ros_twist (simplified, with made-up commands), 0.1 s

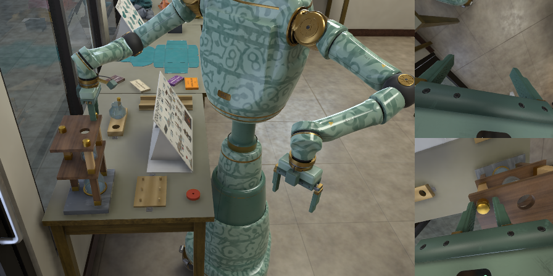R 478 -324 308, 0 0 -100, 73 69 0, 34. L 330 420 290, 0 0 -100, 0 100 0, 110. Base. Camera 1099 753 1051, -62 -53 -58, -67 74 3

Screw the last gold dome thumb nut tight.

right_twist: {linear: {x: -0.003, y: -0.005, z: -0.004}, angular: {x: 0.03, y: 0.01, z: 2.06}}
right_gripper: {position: 0.034}
left_twist: {linear: {x: 0.000, y: 0.000, z: 0.000}, angular: {x: 0.00, y: 0.00, z: 0.00}}
left_gripper: {position: 0.110}
cmd_vel: {linear: {x: 0.000, y: 0.000}, angular: {z: 0.00}}
